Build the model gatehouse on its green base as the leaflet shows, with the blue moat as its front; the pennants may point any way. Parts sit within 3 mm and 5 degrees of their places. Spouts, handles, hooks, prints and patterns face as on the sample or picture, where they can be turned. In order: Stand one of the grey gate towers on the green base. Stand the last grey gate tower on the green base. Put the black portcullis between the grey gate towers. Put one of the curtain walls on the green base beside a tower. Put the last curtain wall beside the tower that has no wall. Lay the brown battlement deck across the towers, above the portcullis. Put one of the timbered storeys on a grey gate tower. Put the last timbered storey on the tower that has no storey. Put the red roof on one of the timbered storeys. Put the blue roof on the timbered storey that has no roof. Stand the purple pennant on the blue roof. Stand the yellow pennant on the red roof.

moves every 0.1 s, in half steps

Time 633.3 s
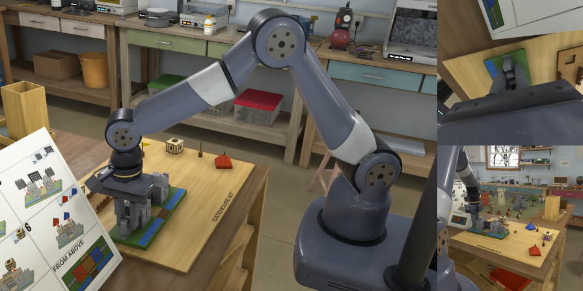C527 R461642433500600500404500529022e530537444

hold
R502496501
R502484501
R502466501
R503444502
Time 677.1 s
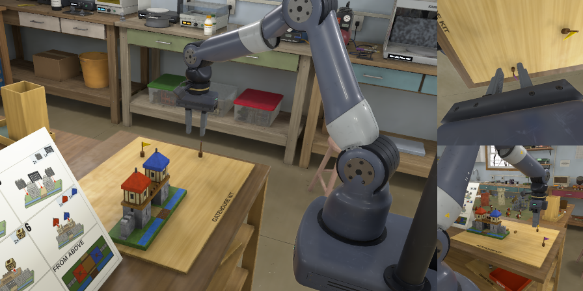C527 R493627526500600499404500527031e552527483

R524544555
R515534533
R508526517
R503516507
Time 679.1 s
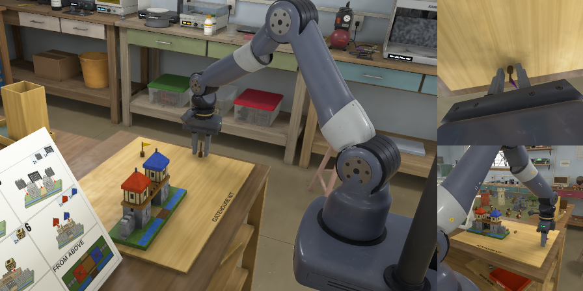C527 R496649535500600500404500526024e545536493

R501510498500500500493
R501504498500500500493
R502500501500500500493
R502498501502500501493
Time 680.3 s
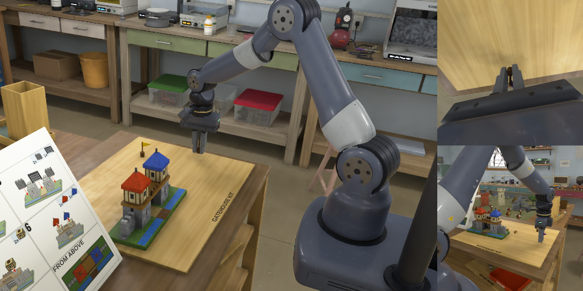C527 R494643530500600500404500526012e546534490

R480440438
R474438429
R471438423498502499500
R472440421
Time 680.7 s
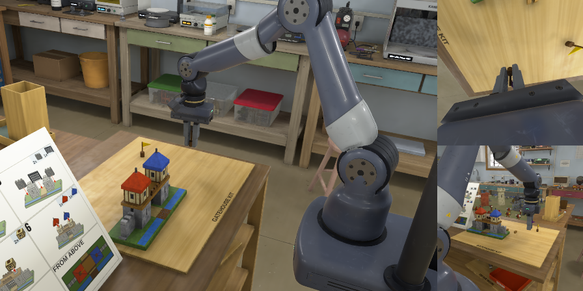C527 R488630514500600500404500527012e549528480

R472442421
R471446423
R472446421
R470448420
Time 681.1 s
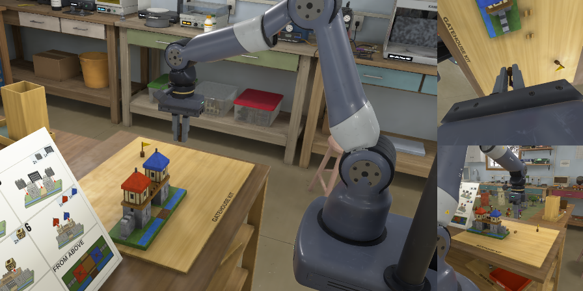C527 R482618497500600500404500527012e552523470

R469448417
R471452418
R468454416
R468460416
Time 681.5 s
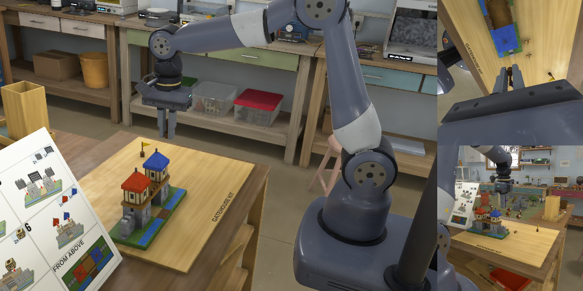C527 R475608478500600500404500527012e552522462

R474476429
R480490445
R490504468
R495510485
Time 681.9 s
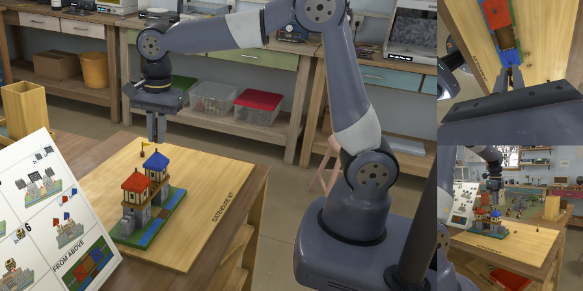C527 R471607468500600500404500527012e551522458

R499508494
hold
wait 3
R503498502
hold
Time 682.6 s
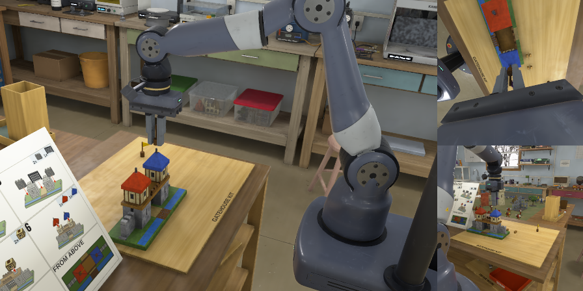C527 R471608468500600500404500527012e550522458

R503498502
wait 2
R502500501
hold
R502506501502500501500
R502510501
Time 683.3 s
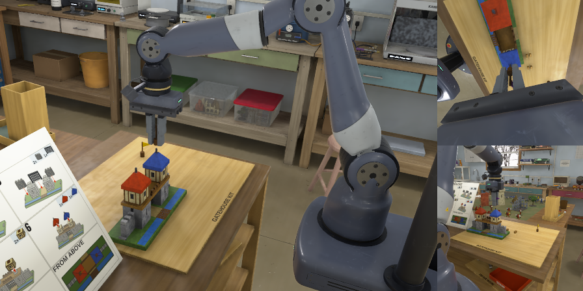C527 R471608468500600500404500527012e550522458

R502512501
R502512501
R502510501
R502508501
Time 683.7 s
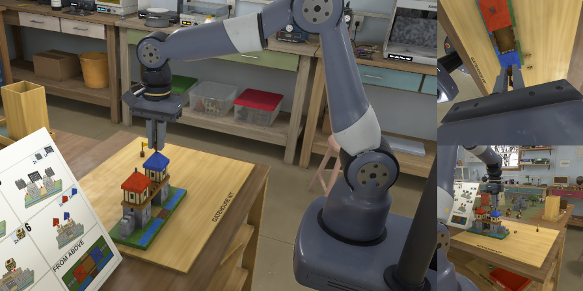C527 R471611468500600500404500527012e549523458

R502510501
R502512501
hold
R503502499
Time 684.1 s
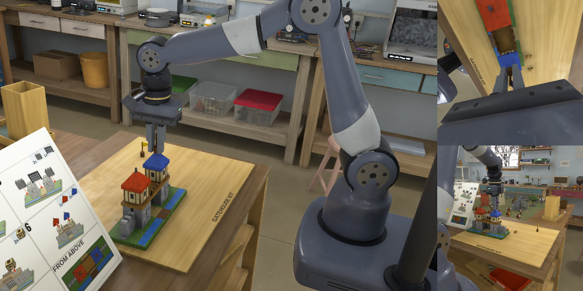C527 R471613468500600500404500527012e549523458

hold
hold
R502498501499500502510
R502498501499500502509
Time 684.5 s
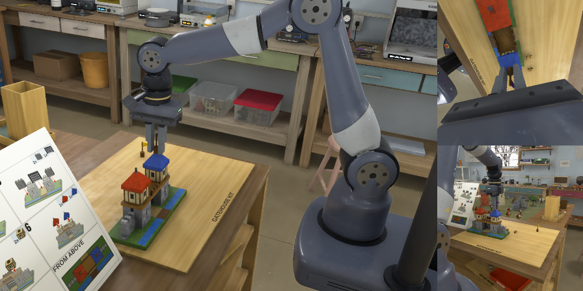C527 R471613468499600500404499527020e549523458

hold
hold
R502496501
R502484501
R502468501
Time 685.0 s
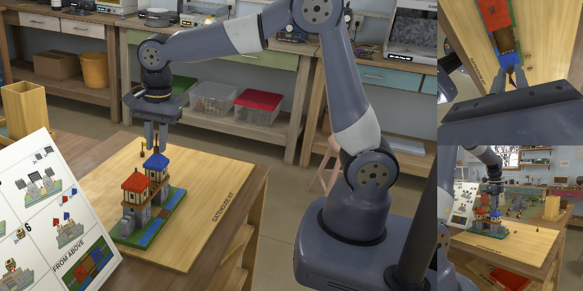C527 R471611468499600500404499527021e549523458

R502448501
R501432506500502500500
R495432527500510500500
R486444553500520500510
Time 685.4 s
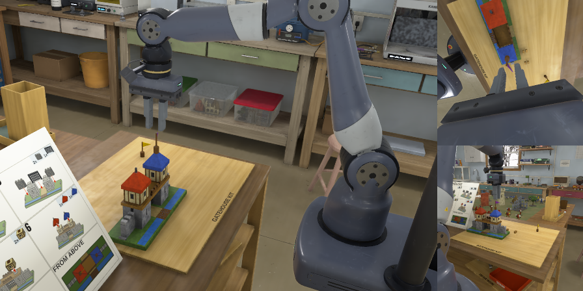C527 R470597472499600500405499532022e552521459

R479476574499528497500
R475506586499534497500
R474526590500534500500
R474536590502534501500
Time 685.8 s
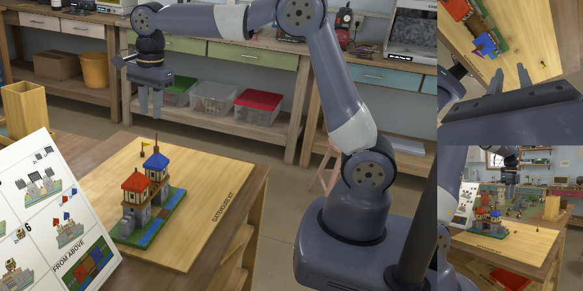C527 R465598488500600500414500552031e545526466

R476542587502534501500
R475548586500534500500
R476552584500532500500
R477554578502530501500
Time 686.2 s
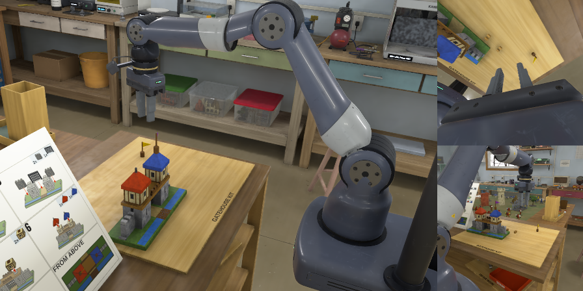C527 R458610508501600500432501574031e535536476

R479558574502528501500
R480562573501528503500
R481570568499526502500
R484572559500522500500
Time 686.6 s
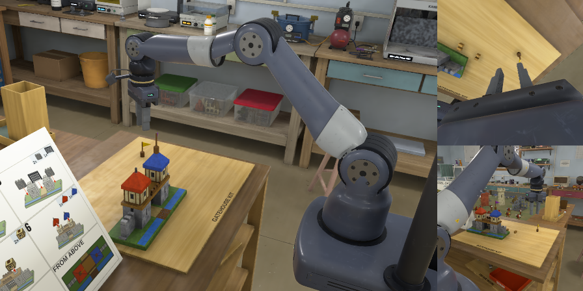C527 R453622522500600499447501585031e528548486

R490566543502516501500
R494550525502510501500
R498534511502506501500
R500522504
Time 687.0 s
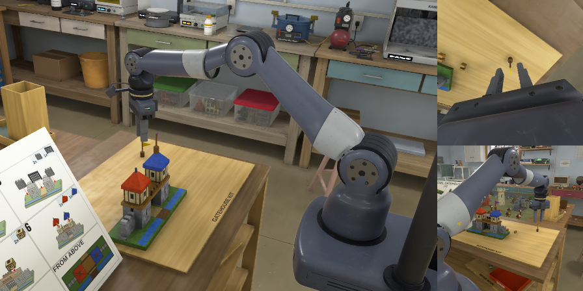C527 R451635529500600500455500589031e524556490

R502510501
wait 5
R501498498
hold
R501498498
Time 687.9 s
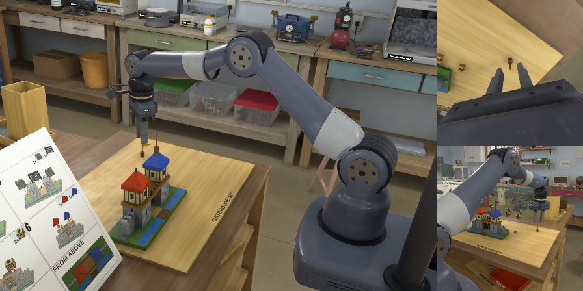C527 R451636529500600500455500589031e523556490

hold
hold
R503514499
R503530499
R503544499498500499500
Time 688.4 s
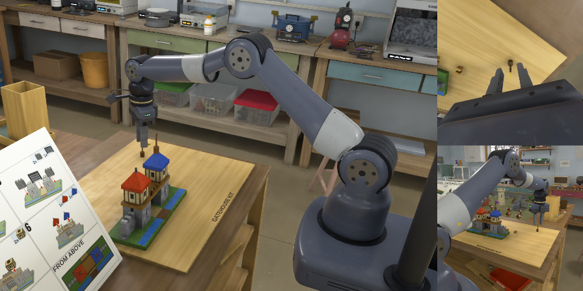C527 R451641528500600500455500589031e523557490

R502546501
R502538501
R503528499500500500493
R501516498
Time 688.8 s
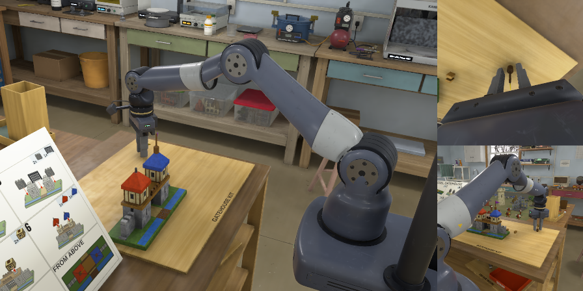C527 R451648529500600499455501589024e521561492

R501510498500500500493
R503504499502500501493
R502500501502500501493
R502498501500500500493
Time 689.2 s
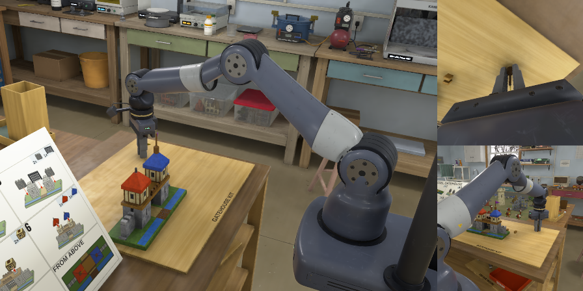C527 R451649529500600500455500589013e521561492

R503498499500500500495
R503498499
R501498498500500500495
R500498500500500500504
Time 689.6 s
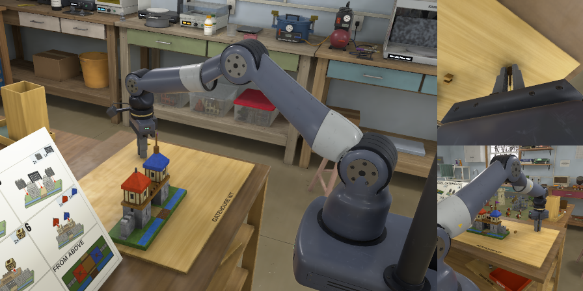C527 R451650529500600500455500589012e521562492

hold
R503496499
R502484497
R501466494
R504446482
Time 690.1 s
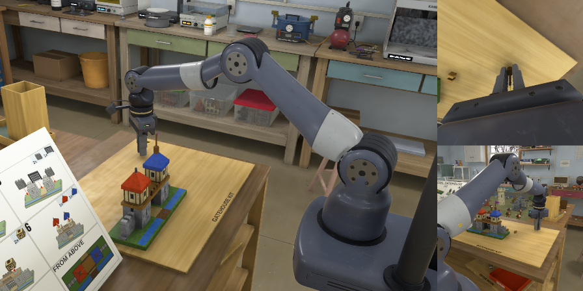C527 R451646528500600500455500589012e522560491

R507432467
R508424446
R511424429
R513430419
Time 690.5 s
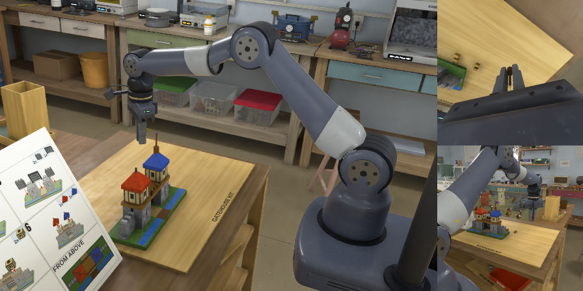C527 R453631517500600500455500589012e526548484

R513434411
R514442410
R515446405
R514450403498502499500
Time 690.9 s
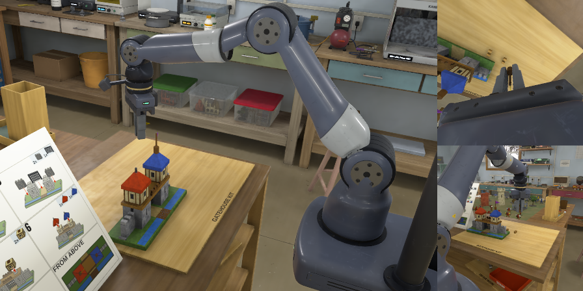C527 R456618497500600501455499589012e533537472

R514456403
R515460401
R516462399
R517466397
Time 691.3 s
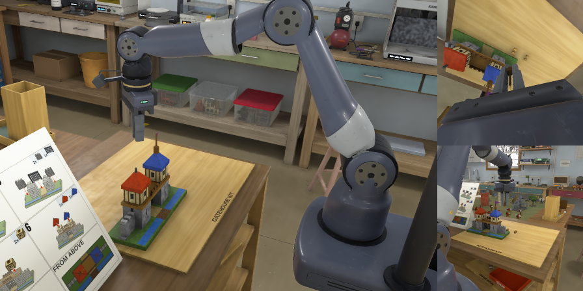C527 R459610478500600500455500590012e539530462

R516470396
R514478398
R516484399
R514494417500502500500
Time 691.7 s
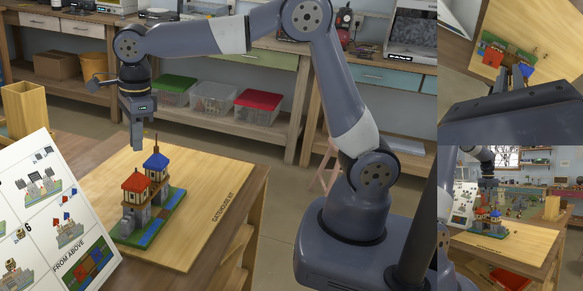C527 R462605453500600500455500590012e544526453

R512506436
R507514462
R503514483
hold
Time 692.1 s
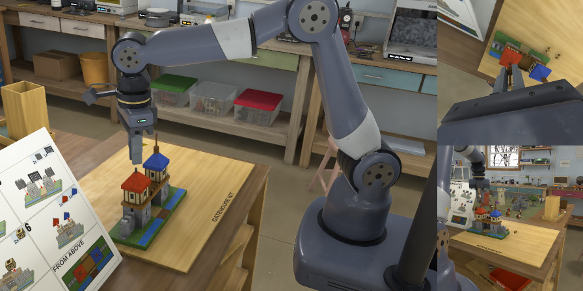C527 R464607443500600500456500590012e544526449

R502502501
hold
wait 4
R502498504
hold
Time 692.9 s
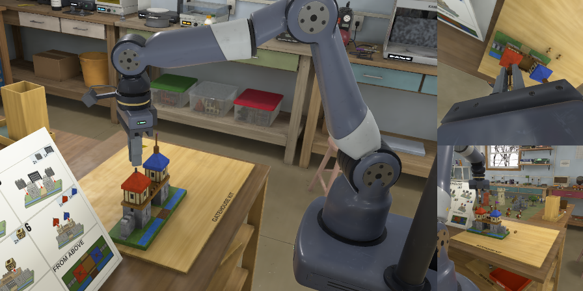C527 R464608444500600500456500590012e544526449

hold
hold
R503506502
R503512502499498502500
R502514501
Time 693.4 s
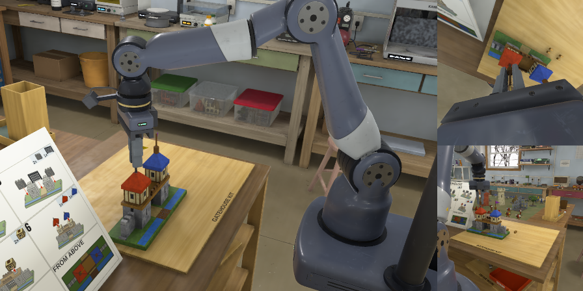C527 R464609444500600500456500590012e544526450

R502510501
R502510501
R502508501
R502510501
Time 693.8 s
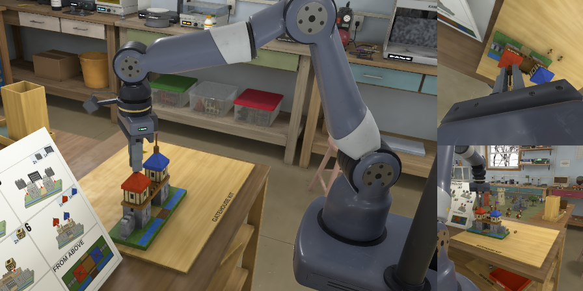C527 R464611444500600500455500590012e543526450

R503512499
R503508499
hold
hold
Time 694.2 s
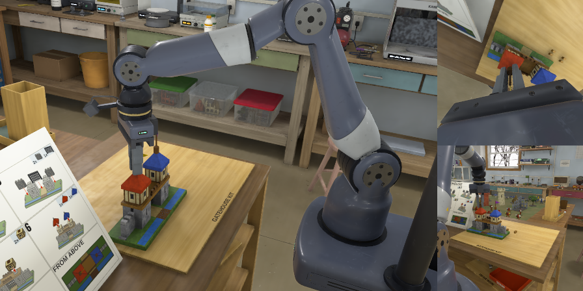C527 R464613444500600500455500590012e543526450

R502500501500500500510
R502500501500500500509
hold
hold
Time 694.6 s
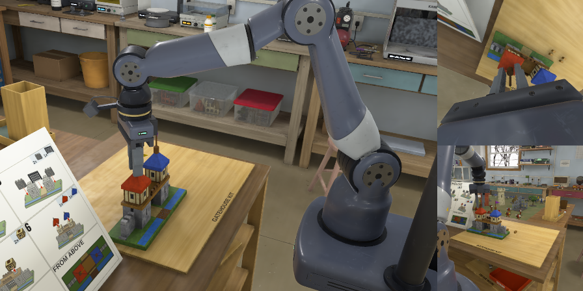C527 R464613444500600500455500590021e543526449

R502490501
R502476501
R503460502
R503446502
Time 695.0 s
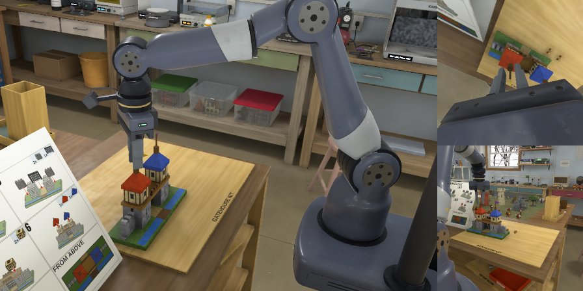C527 R464607444500600500455500590021e544526450

R503436502500500500540
R506430501500500500540
R520432506500500500540
R543438510500500500540
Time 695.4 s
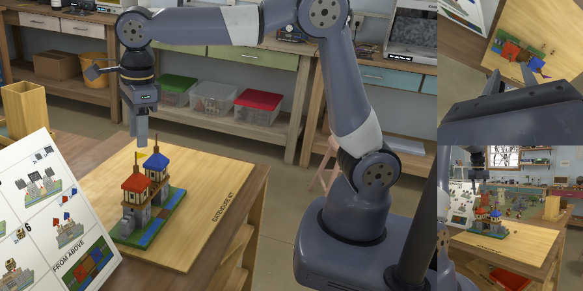C527 R467593444500600500455500590048e549523450

R568446516500502500540
R583460519501502498540
R577474520501500498540
R559484516500500500539
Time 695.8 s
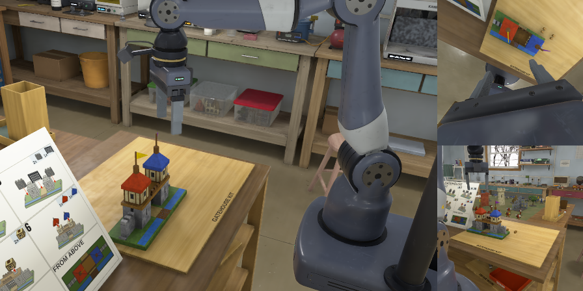C527 R483586448500600500456500590084e564516451

R537492509
hold
hold
hold
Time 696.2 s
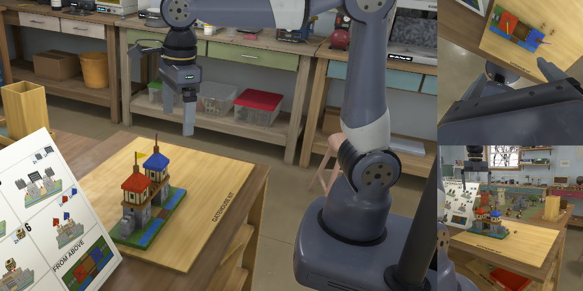C527 R485585449500600500456500590110e569515452

R502498501
hold
hold
hold
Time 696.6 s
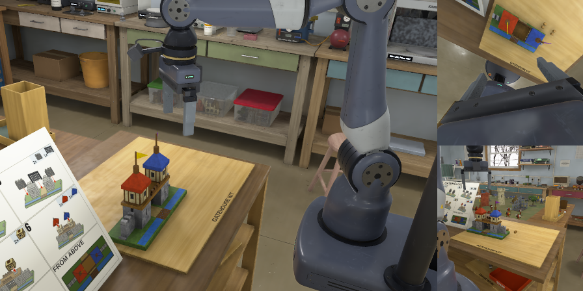C527 R486585449500600500456500590110e569515452

hold
hold
hold
hold
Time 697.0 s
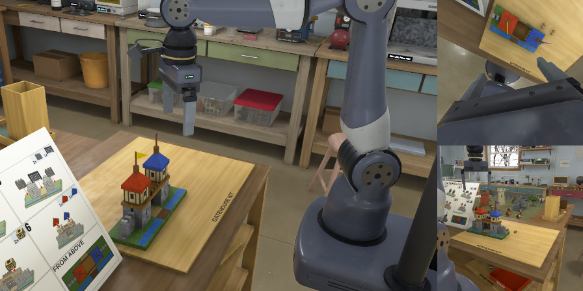C527 R486585449500600500456500590110e569515452

done
